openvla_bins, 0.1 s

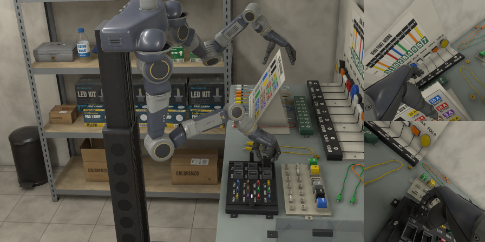R 324 141 1923, 10 90 42, 99 -4 -16, 25, tips 15 26 124, 24 66 125, 6 66 125, -10 43 56, -22 42 51. L 409 -251 2129, 5 90 43, -99 -1 14, 96, tips 15 12 123, 21 -106 124, 4 -106 125, -13 -107 122, -28 -104 102. Base. Camera 1035, -5 -90 -43

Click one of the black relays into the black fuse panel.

128 130 129 128 128 128 27 128 129 128 128 127 128 128 128 128 128 128 128 128 128 128 128 128 128 128 128 128 255 128 128 128 128 128 128 128 128 128 128 128 128 128 128 128 128 128 128
